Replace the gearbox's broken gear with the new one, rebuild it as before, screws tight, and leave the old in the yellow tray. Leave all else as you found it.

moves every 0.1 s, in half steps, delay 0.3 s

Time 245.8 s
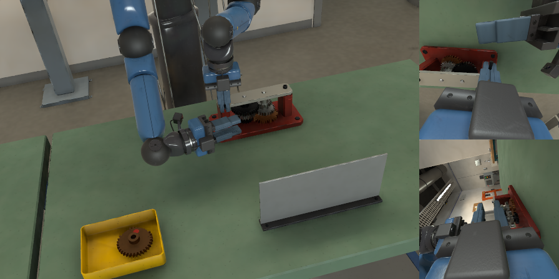C539 R501675481593500538500600500024e435631525 L493673496500600500401500489005e513628572

L510492497500498500500
L524494491500494500500
L545504479500490500500
L569514467500484500500
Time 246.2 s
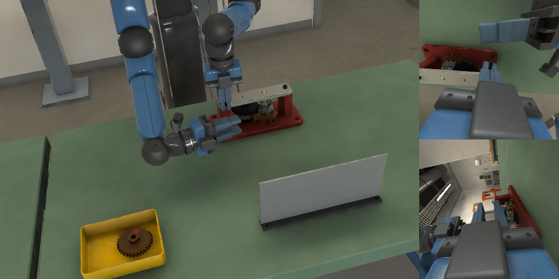C539 R502675481593500538500600500024e435631525 L494671496500600500401500487005e513628572

L582524461500480500500
L586530460500480500500
L585530462499480498500
R501500502 L575526465499482498500
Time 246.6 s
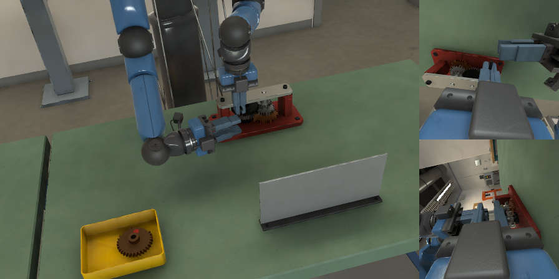C539 R502675481593500538500600500024e435631525 L507674490500600500403500476005e518627568

R514500507 L554518474500486500500
R530498514 L533510486500492500500
R547498523 L515504493499496498500
R560500529
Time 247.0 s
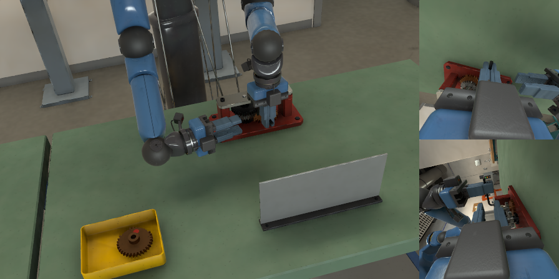C539 R503675481593500538500600500024e435631525 L523680482500600500407500464005e523624562

R561500527
R556500524
R544500519
R531500513 L500500500
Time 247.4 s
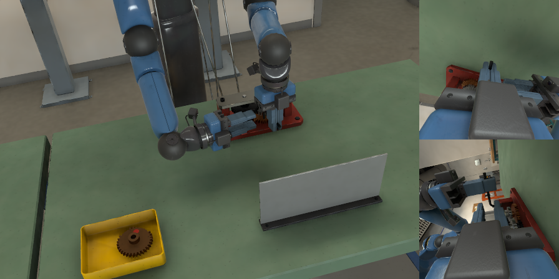C539 R515675487593500538500600500024e438632528 L525681481500600500408500462005e524623561

R516498507
R505498503
hold
R500500500
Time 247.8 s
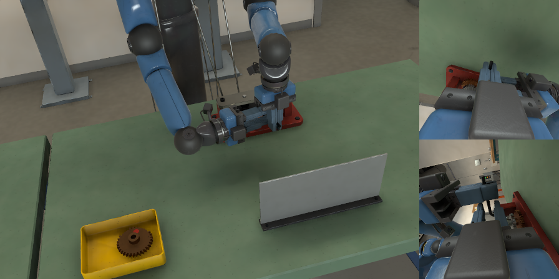C539 R522675490593500538500600500024e440632529 L525681481500600500408500462005e524623561

R500500500500500500476
hold
hold
hold
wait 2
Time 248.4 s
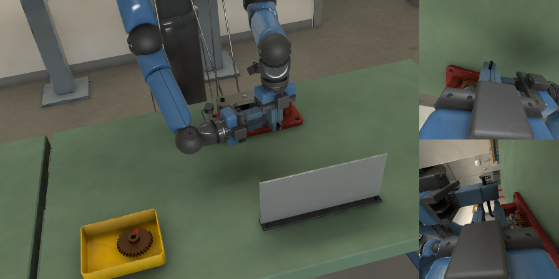C539 R523675490593500538500600500024e440632529 L525681481500600500408500462005e524623561

hold
hold
L500500500500500500519
hold
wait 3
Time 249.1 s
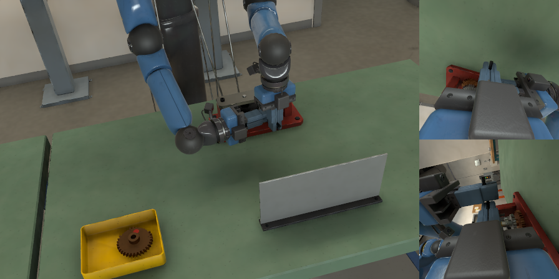C539 R523675490593500538500600500006e440632529 L525681481500600500408500462005e524623561

hold
hold
hold
hold
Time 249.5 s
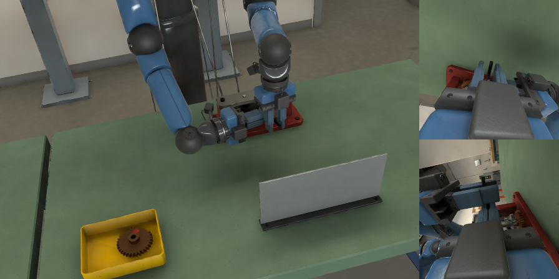C539 R523675490593500538500600500006e440632529 L525681481500600500408500462024e524623561

hold
L500494503
L500486503
L500474500
L500460500
L500458500
L500470500
L501476502500500500540
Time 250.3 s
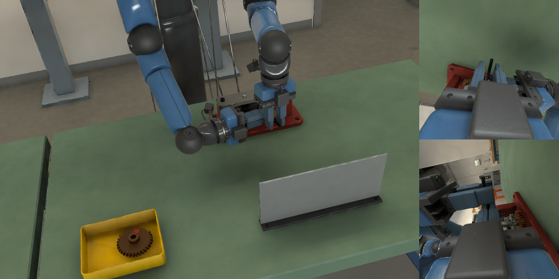C539 R523675490593500538500600500006e440632529 L525677481500600500408500462024e524623561

L504474507500498500540
R500502497501502504500 L513474523500494500540
R505504493502506512500 L526476548500488500540
R510512487505514525500 L539482569501484502540
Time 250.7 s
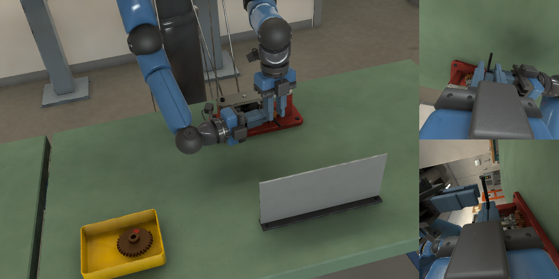C539 R523675490593500538500600500006e440632529 L526670481500600500408500462024e524623561

R515520477507524541500 L547494583501480502540
R519526469512532555500 L551502587500478500539
R518530465515538565500 L551508587499478498500
R516532463514540571500 L551510585499478498500
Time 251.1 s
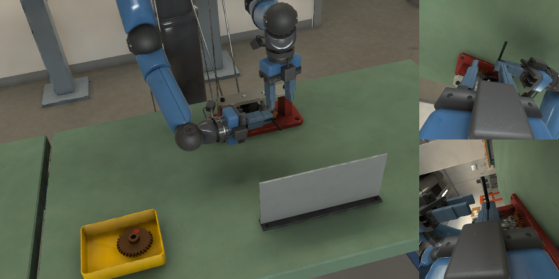C539 R524677487594512531486599503006e438634535 L532665493500600500412499453062e526629572

R512532461514542571500 L551512585499478498500
R510530461514542571500 L551512585499478498500
R508530462514542574500 L551510587500478500500
R505530465515542575500 L551510587503478500500
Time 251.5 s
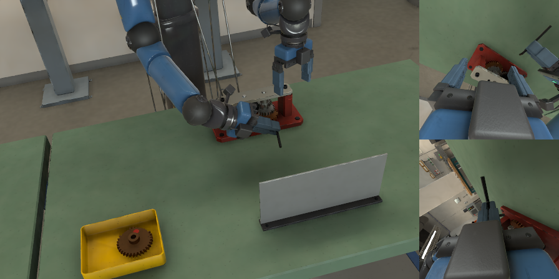C539 R528684480582556509444579523006e439635540 L544667512500600498421499438094e527634589

R503528466514542574500 L551512587503478500500
R503528469513538567500 L547510580503478500500
R503528475510532554500 L541508569503482500500
R502528480509524542500 L535506559503486500500
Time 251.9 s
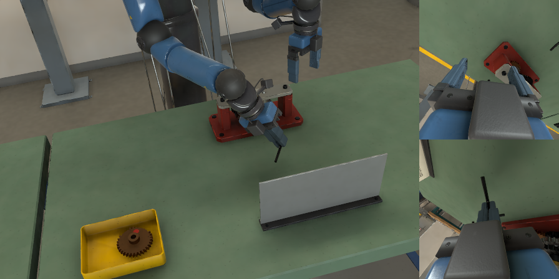C539 R530691472542591497423537551006e454629530 L555669531500600498433499426094e525636604

R501530489504516527500 L524506545503488500500
R499532496501508514500 L516504529502492499500
R497526500 L507500515
R500512500500500500518 L501498504
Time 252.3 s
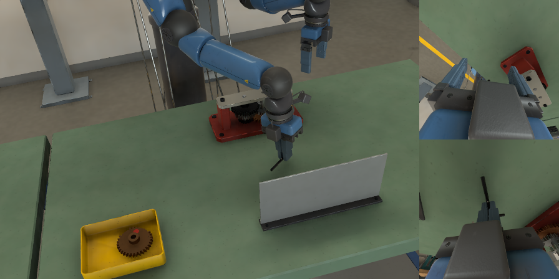C539 R531697466504600499428503570006e472617517 L564671546499600499443499418094e521636610

hold
R500500500
hold
hold
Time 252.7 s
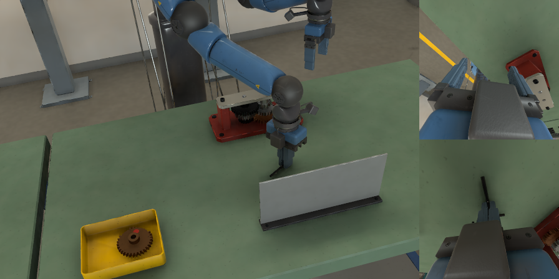C539 R531702466500600500430500571006e474614515 L565671549500600500445500416094e521636611

hold
R498496501500500500540
R498486501500500500540
R494474502500498500540
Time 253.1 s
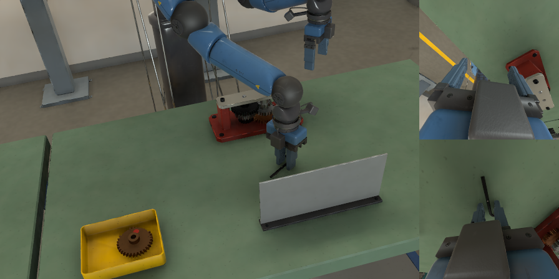C539 R531702466500600500430500571024e474614515 L565671549500600500445500416094e521636611

R471462508500492500540
R446456516500488500527
R422456522500482500500
R409460528500478500500
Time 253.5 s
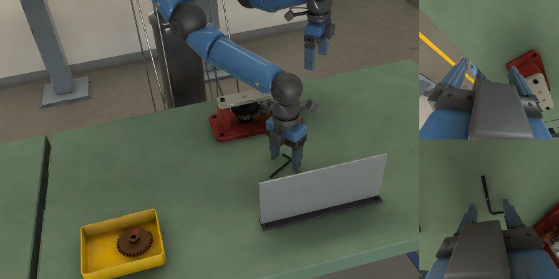C539 R530698467500600500429500570074e470619519 L565671549500600500445500416094e521636611

R403466530501478502500
R402470529501478502500
R403470527501476502500
R405470529501476502500
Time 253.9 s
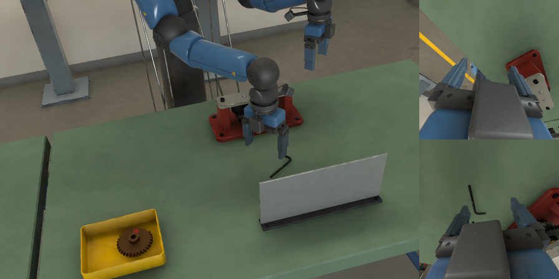C539 R512688472501600499420501559093e453630530 L565671549500600500445500416094e521636611

R405470529500476500500
R402472529500476500500
R402470529500476503500
R403470527500476503500
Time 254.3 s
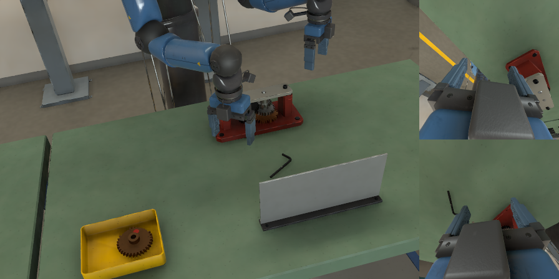C539 R491681478501600500410501544093e440635541 L565671549500600500445500416094e521636611

R408472526501478502500
R418476526501480502500
R440482518501486502500
R462490510500492503500
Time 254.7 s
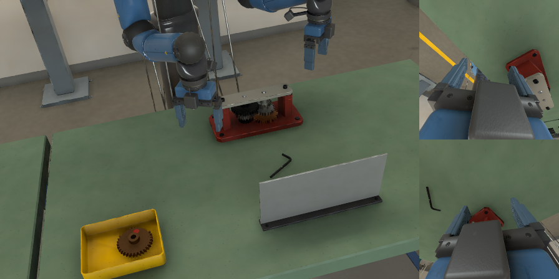C539 R470675484501600500404501527093e430636553 L565671549500600500445500416094e521636611

R483496504500496503500
hold
hold
hold
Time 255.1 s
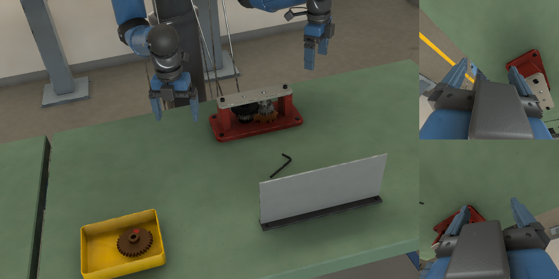C539 R459671488500600500402500518093e428636558 L565671549500600500445500416094e521636611

hold
hold
hold
hold
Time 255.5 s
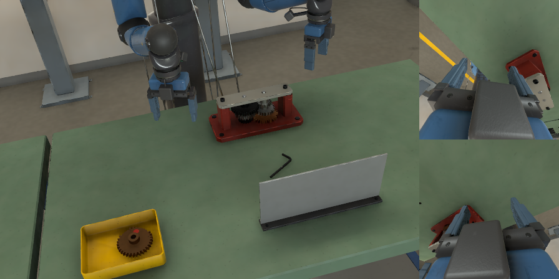C539 R459671488500600500402500518093e428636558 L565671549500600500445500416094e521636611

hold
hold
hold
hold
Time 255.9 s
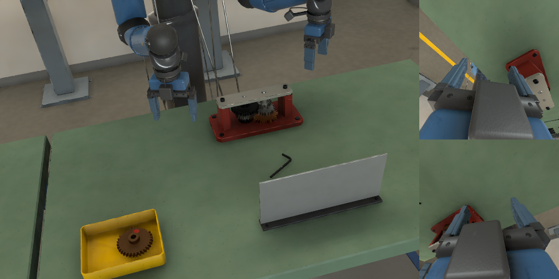C539 R459671488500600500402500518093e428636558 L565671549500600500445500416094e521636611

hold
hold
hold
hold
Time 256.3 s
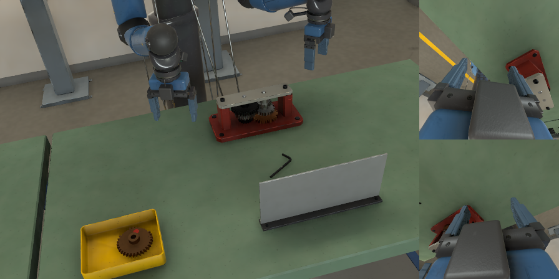C539 R459671488500600500402500518093e428636558 L565671549500600500445500416094e521636611

done
